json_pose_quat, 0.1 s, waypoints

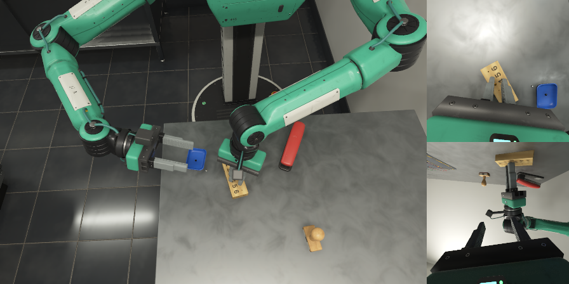R 624 -260 185, 29 95 -13, -93 24 -29, 60. L 636 -140 32, 21 -14 -97, -50 -87 2, 16. Camera 926 -199 784, -48 1 -88, 11 99 -5
{"right": {"position": [0.624, -0.260, 0.185], "rotation": [0.581, -0.531, 0.532, 0.312], "gripper": 0.060}, "left": {"position": [0.636, -0.140, 0.032], "rotation": [0.040, 0.959, -0.254, 0.120], "gripper": 0.016}}

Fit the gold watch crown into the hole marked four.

{"right": {"position": [0.625, -0.260, 0.185], "rotation": [0.580, -0.534, 0.531, 0.309]}, "left": {"position": [0.637, -0.139, 0.036], "rotation": [0.040, 0.960, -0.251, 0.120]}}
